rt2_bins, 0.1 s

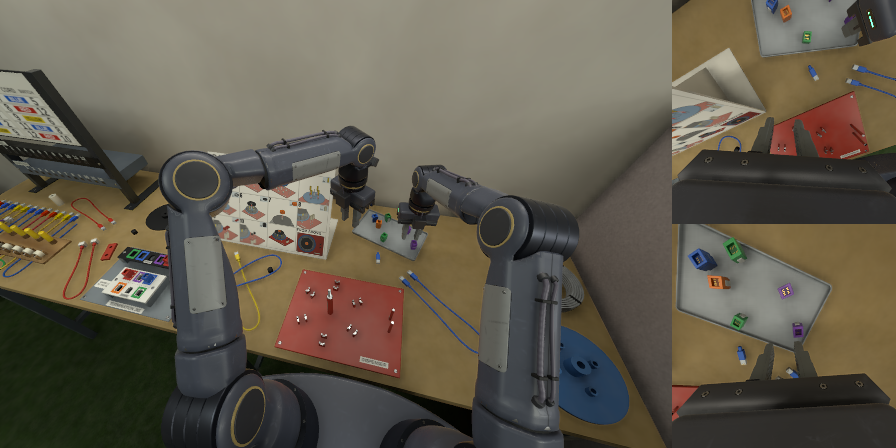R 611 -99 80, -1 0 -100, 13 -99 -1, 28. L 533 87 191, 0 0 -100, -51 -86 0, 28. Base. Camera 52 18 692, 66 15 -73, 22 -97 0

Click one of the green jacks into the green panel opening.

0 130 124 123 127 127 132 190 129 122 122 128 128 128 190 128 128 128
